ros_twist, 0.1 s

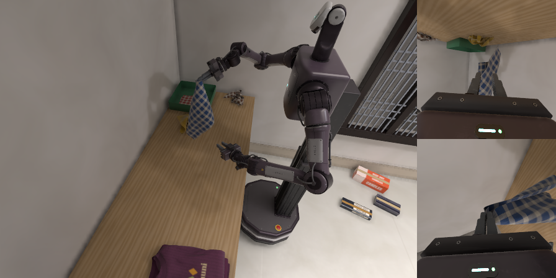R 598 -60 540, 77 43 -47, -41 -23 -89, 3. L 437 116 233, 68 -69 -26, 71 70 0, 25. Base. Camera 357 987 1145, 12 -70 -70, -98 -20 2

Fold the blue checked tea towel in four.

right_twist: {linear: {x: -0.015, y: 0.020, z: 0.018}, angular: {x: 0.02, y: 0.13, z: 0.68}}
right_gripper: {position: 0.003}
left_twist: {linear: {x: -0.001, y: -0.004, z: 0.001}, angular: {x: 0.00, y: 0.00, z: 0.00}}
left_gripper: {position: 0.025}
cmd_vel: {linear: {x: 0.000, y: 0.000}, angular: {z: 0.00}}
